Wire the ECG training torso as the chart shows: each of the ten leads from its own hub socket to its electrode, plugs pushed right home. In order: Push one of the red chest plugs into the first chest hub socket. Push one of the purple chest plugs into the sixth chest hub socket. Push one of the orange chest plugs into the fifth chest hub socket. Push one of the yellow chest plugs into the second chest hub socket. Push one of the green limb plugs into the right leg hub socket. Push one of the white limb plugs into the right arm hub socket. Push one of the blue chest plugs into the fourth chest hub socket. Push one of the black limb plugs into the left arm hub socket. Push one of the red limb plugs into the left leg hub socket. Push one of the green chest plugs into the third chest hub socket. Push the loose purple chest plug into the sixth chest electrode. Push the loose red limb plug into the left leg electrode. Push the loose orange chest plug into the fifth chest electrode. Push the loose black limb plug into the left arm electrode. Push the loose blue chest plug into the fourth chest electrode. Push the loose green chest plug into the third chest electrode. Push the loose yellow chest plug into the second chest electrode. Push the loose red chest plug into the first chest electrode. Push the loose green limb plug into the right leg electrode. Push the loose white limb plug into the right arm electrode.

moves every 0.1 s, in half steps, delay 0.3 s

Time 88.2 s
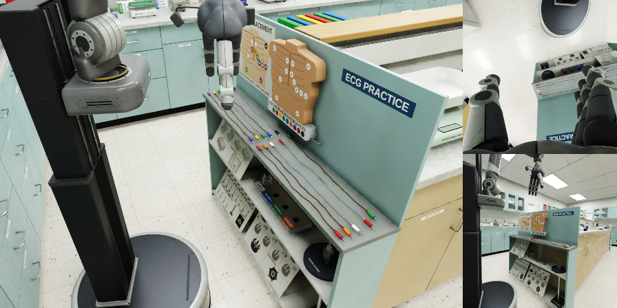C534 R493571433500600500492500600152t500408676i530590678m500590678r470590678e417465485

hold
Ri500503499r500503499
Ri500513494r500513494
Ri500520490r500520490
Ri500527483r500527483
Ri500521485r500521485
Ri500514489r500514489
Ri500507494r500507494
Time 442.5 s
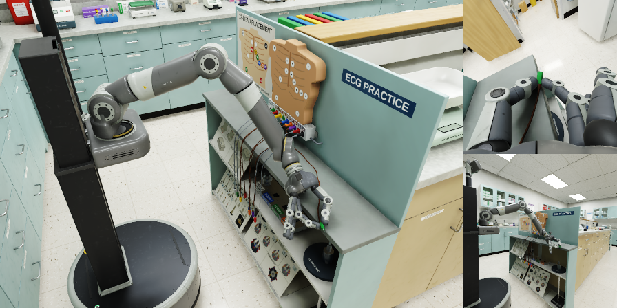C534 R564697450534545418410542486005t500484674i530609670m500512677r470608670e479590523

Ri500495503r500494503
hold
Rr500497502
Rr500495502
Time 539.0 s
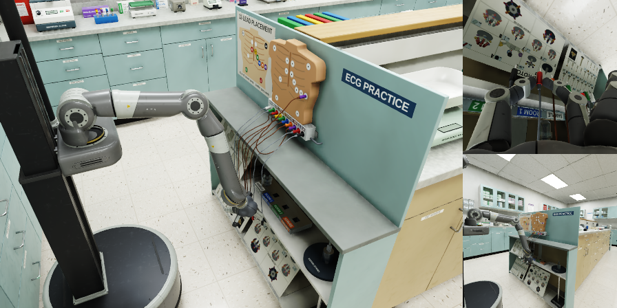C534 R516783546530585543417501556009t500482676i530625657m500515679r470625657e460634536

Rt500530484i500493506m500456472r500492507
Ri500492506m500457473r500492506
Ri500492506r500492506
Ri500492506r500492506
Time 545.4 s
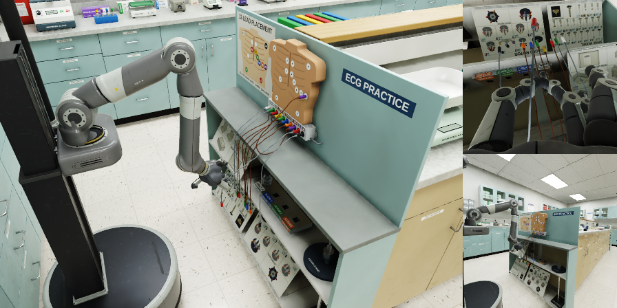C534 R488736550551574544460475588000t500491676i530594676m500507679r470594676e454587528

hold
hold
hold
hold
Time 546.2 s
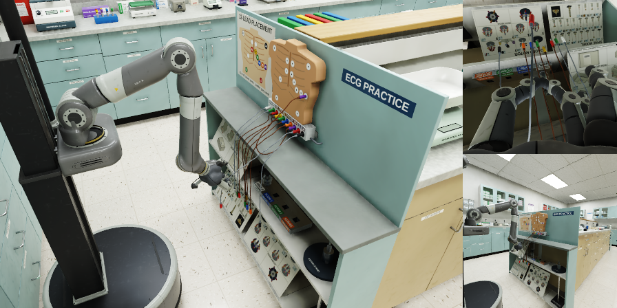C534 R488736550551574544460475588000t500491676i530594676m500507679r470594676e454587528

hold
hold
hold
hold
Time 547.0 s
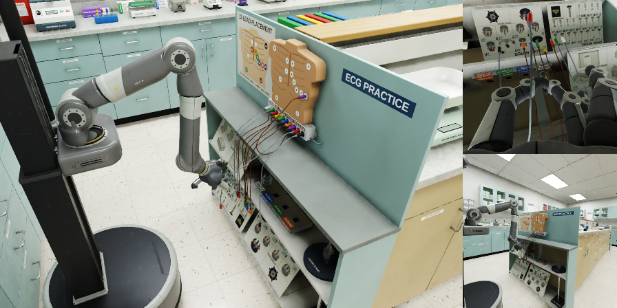C534 R488736550551574544460475588000t500491676i530594676m500507679r470594676e454587528

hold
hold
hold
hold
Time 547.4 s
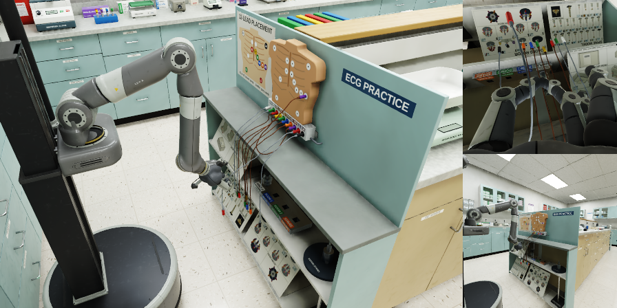C534 R488736550551574544460475588000t500491676i530594676m500507679r470594676e454587528

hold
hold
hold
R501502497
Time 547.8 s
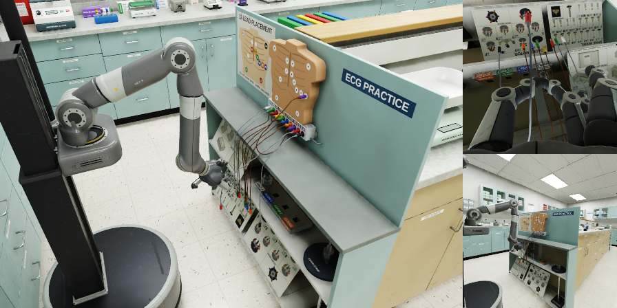C534 R488736550551574544460475588000t500491676i530594676m500507679r470594676e454587528

R508516489493494499500
R517530480487488500500
R525544471479484500500
R530554462475482500500
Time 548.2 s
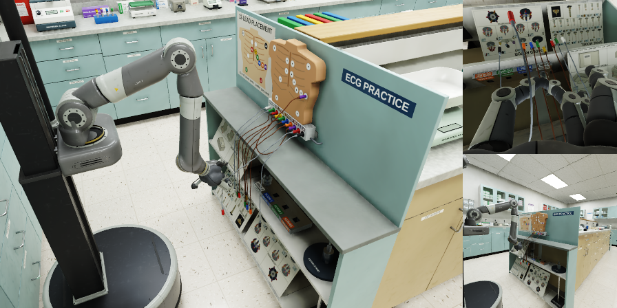C534 R489738549550575543459477588000t500491676i530594676m500507679r470594676e454588529

R532558463475480500500
R534556466475480500500
R537546476479486500500
R540534490487490500500
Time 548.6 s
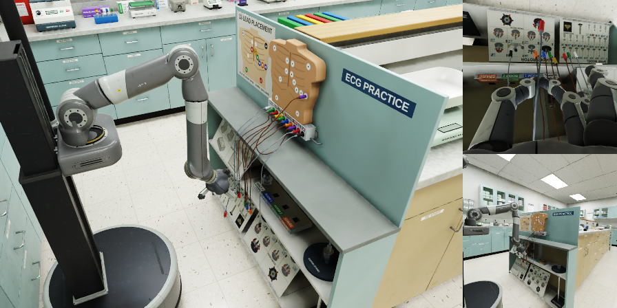C534 R495749541545581537446491584000t500491676i530594676m500507679r470594676e456596533

R541522501491494500500
R540512508
R539508514
R538506516
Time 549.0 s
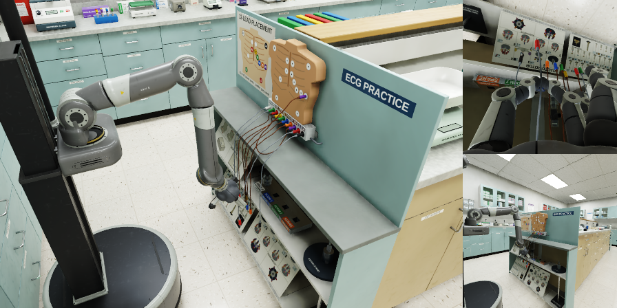C534 R504758538542585532439501579000t500491676i530594676m500507679r470594676e457604537

R536506517498500501500
R533504516
R521502509
hold
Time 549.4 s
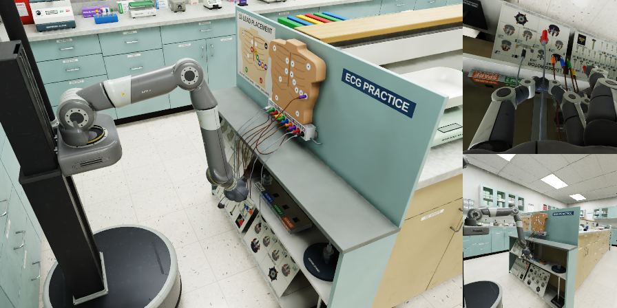C534 R512759541541586531439501579000t500491676i530594676m500507679r470594676e458606537

Rt500501500i500510495m500500499r500510495
Ri500519490r500518490
Rt500500499i500521487m500500499r500521487
Rt500505497i500513491m500491495r500514491
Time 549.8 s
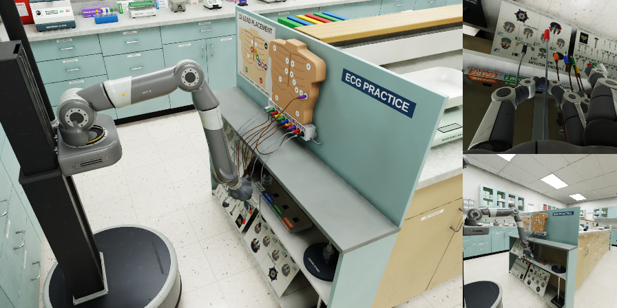C534 R515760543541586531439501579000t500491676i530596675m500507679r470596675e458607537

Rt500506497i500498501m500488495r500499501
Rt500498499i500498501m500498497r500498502
Rt500482500i500505496m500515499r500505497
Rt500476500i500511492m500526500r500512491
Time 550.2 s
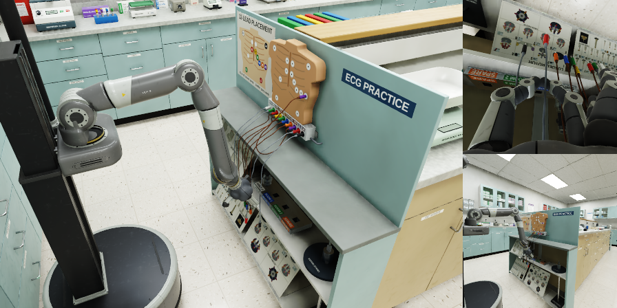C534 R515760543541586531439501579000t500490676i530613666m500509679r470613666e458607537

Rt500475500m500525501r500510492
Rt500484500i500506495
Rt500492500m500506500
hold
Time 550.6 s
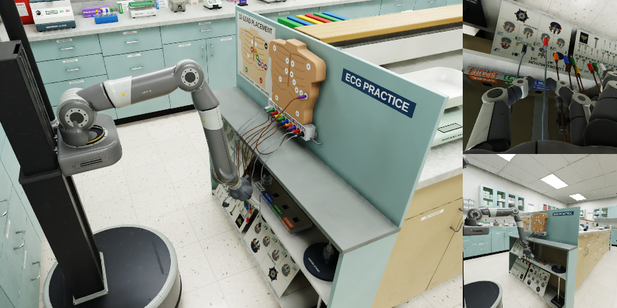C534 R515760543541586531439501579042t500467676i530623659m500532679r470623658e458607537

hold
hold
hold
hold
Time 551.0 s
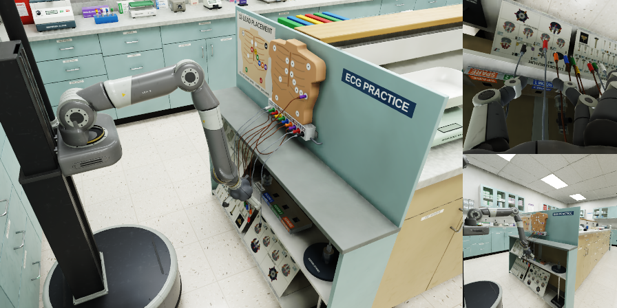C534 R515760543541586531439501579050t500462676i530624657m500536679r470625657e458607537

hold
hold
hold
hold
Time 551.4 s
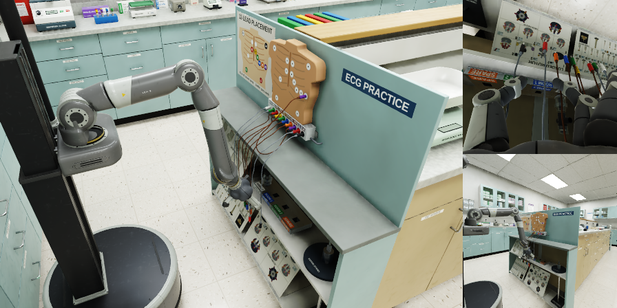C534 R515760543541586531439501579050t500462676i530624657m500536679r470625657e458607537

hold
hold
hold
hold
